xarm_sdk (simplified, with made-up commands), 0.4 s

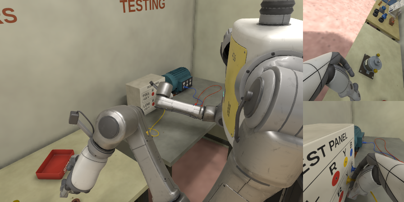R 430 -621 46, 49 -29 -82, -51 -86 0, 0, tips 18 40 122, 20 61 123, 7 48 67, -11 46 60. L 542 186 225, 72 -39 -57, 1 -82 58, 9, tips 17 -33 122, 18 -69 123, 7 -47 80, -11 -44 71. Base. Camera 216 548 649, 20 -87 -45, -98 -20 -4
right.set_servo_cartesian([429.9, -621.0, 45.7, 180.0, -34.7, -30.4])
right.set_gripper_position(0)
right.move_thumb(18.0, 40.1, 121.8)
right.move_index(19.7, 61.3, 123.4)
right.move_middle(6.7, 48.5, 67.4)
right.move_ring(-10.9, 46.2, 60.1)
left.set_servo_cartesian([542.1, 185.8, 225.4, 134.5, -36.0, 31.4])
left.set_gripper_position(76)
left.move_thumb(16.7, -32.7, 122.2)
left.move_index(18.3, -69.1, 123.4)
left.move_middle(7.1, -47.3, 79.8)
left.move_ring(-11.2, -43.8, 71.0)
base.move(0.0, 0.0, 0.0)

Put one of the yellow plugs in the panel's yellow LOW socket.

right.set_servo_cartesian([429.6, -618.9, 45.2, 180.0, -34.7, -30.3])
right.set_gripper_position(1)
right.move_thumb(19.0, 60.0, 112.8)
right.move_index(22.9, 41.0, 111.6)
right.move_middle(6.7, 48.5, 67.9)
right.move_ring(-10.8, 46.1, 60.4)
left.set_servo_cartesian([542.7, 185.3, 225.0, 134.6, -35.9, 31.4])
left.set_gripper_position(78)
left.move_thumb(16.6, -32.9, 122.1)
left.move_index(17.7, -68.9, 123.2)
left.move_middle(7.1, -47.7, 79.4)
left.move_ring(-11.2, -43.7, 71.1)
base.move(0.0, -0.1, 0.0)
